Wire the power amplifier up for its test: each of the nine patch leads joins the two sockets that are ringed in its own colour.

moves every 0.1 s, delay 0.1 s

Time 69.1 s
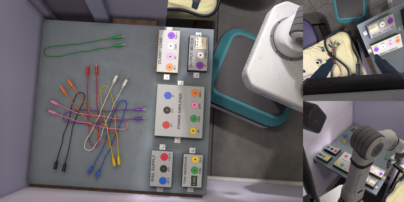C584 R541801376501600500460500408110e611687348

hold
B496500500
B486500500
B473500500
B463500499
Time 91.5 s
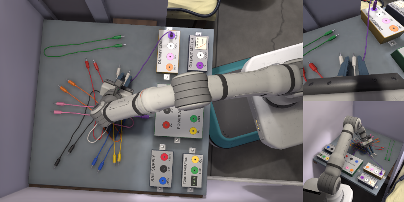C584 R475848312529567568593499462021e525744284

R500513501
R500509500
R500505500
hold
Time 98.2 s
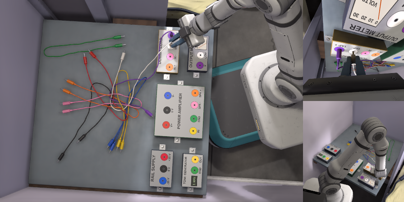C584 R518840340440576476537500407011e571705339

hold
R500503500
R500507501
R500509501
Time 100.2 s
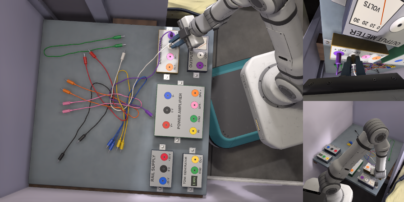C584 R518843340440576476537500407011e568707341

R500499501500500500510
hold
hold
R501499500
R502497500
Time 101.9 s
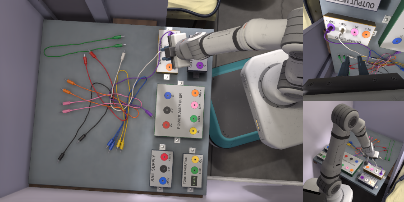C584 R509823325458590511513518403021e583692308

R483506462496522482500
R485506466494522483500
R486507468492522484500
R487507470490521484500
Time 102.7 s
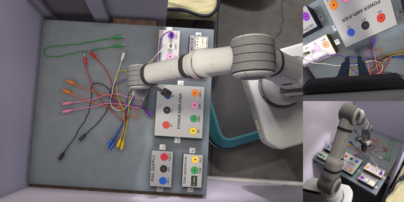C584 R496829297515599498458504409021e556705299

R488514476485516482500
R488517477485514483500
R490521479486512485500
R493521484490508489500
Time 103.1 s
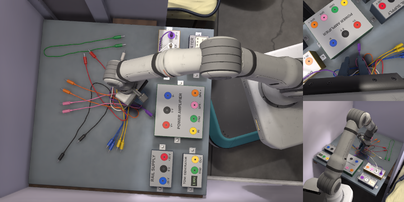C584 R491835286536589472439500421021e541719301

R496519491495504493500
R498514495498501497500
R500507498499500499500
R500502500
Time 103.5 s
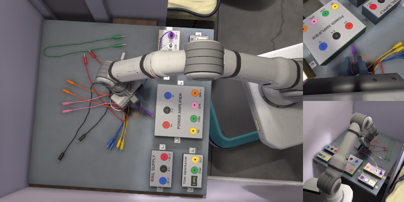C584 R489842282542583464435500424021e532730302

hold
hold
R510503492498500498500
R518507485495500495500
R519514484493499492500
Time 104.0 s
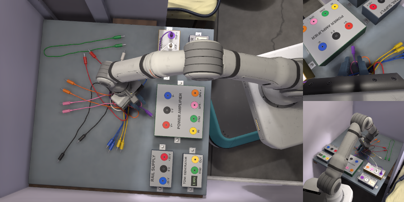C584 R490843281543582463435500424021e532730302

R514519488492499490500
R508520493494499493500
R503517498
R501510500
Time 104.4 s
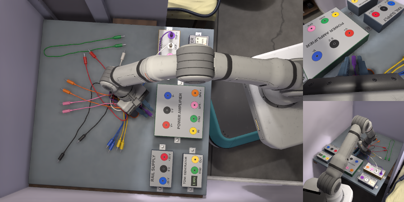C584 R496850276553572456436500424021e527738301

R500505500
R500502500
hold
R500500500500500500479
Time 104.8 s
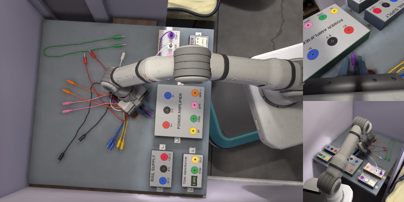C584 R497853276553572455436500423021e526740301

hold
hold
hold
hold
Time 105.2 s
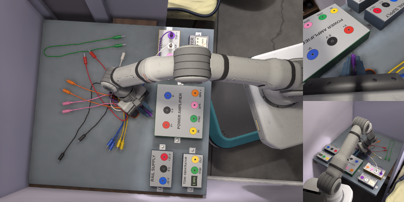C584 R497853276553572455436500423012e526740301

hold
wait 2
R497490501500500502500
R494478502500501504500
R492466504500502506500
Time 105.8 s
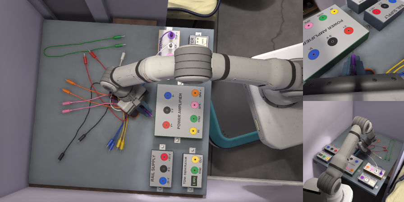C584 R496851276551573455436499424011e526739301

R491458507499505509500
R493452512499510512500
R497450517498514515500
R501454520498519517500
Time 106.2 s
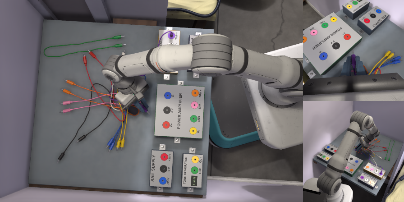C584 R492833280535579450429488431011e536724304

R503460522499522517500
R506467523501524517500
R508472523502524516500
R510476522504525516500
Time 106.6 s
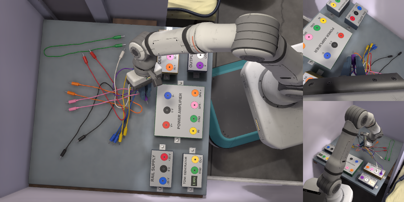C584 R494817289496583444416467457011e558704310

R510479522507525515500
R512482522509525514500
R513485523511524513500
R514488523513524511500
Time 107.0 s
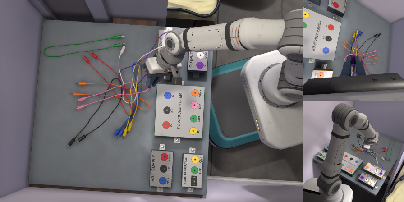C584 R499808299459583461414451485011e581692308

R515491523515524508500
R517494523516524505500
R516497523517523503500
R514500518514518500500
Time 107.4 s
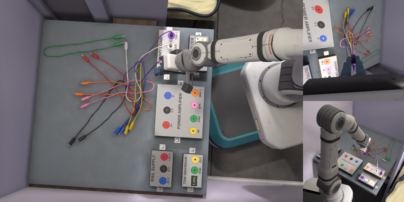C584 R505805309443582497418443503011e599687302

R511503512510513497500
R510504509508510495500
R510504508507509495500
R513505509508511495500
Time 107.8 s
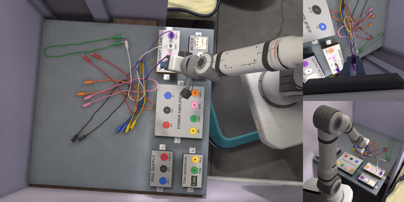C584 R510806314448583521417445509011e602687300

R524510511511515490500
R536516512513517484500
R545522510513516479500
R548528507512514477500
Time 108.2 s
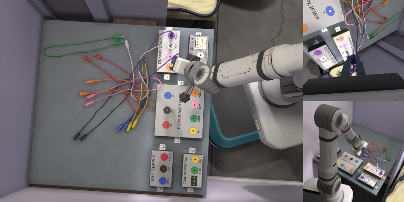C584 R522811319469585543411458519011e598687298

R547534505511511475500
R542537503509507475500
R531537502506504478500
R520534501504501484500
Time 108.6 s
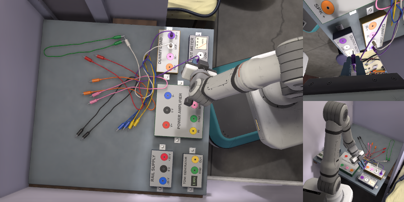C584 R541825321506581558405487527011e580692294

R511527500502500489500
R505519500501500493500
R502509500
R500503500
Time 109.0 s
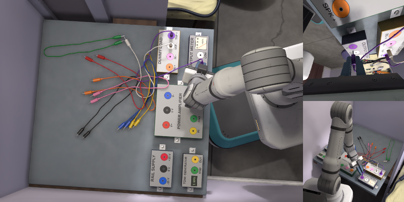C584 R545836321518577561404501528011e563701290

hold
hold
hold
hold
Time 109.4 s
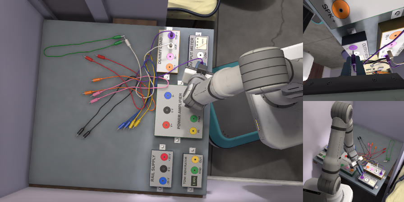C584 R545836321518577561404501528011e562702290

hold
hold
hold
hold
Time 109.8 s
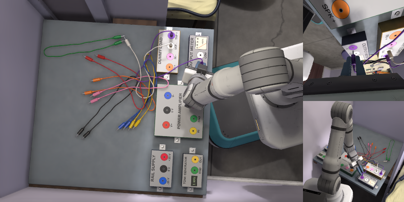C584 R545836321518577561404501528011e562702290

R500503501
R500506501
R500507501
R500505501
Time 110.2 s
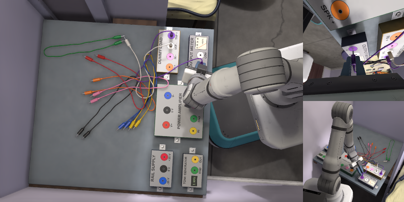C584 R545838321518577561404501528011e560703290

R501504500
R500504500
hold
hold
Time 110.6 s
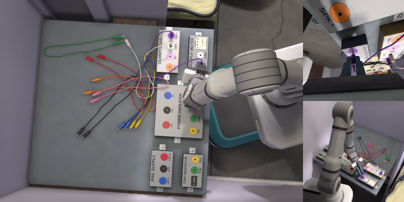C584 R545839321518577561404500528011e558704290

hold
R500503500
R500506500
R499508499
